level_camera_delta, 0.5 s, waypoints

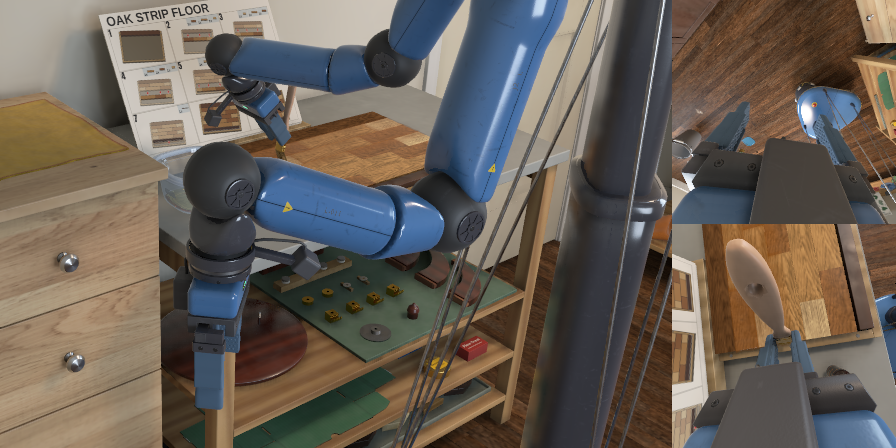R -66 707 1773, 43 81 39, 66 0 -75, 22. L -85 618 859, 0 100 0, 7 0 100, 94. Base. Camera 1626, 3 45 89, 100 -7 0

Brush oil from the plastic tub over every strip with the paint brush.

R476439483501499508478 L500500500 B500500500
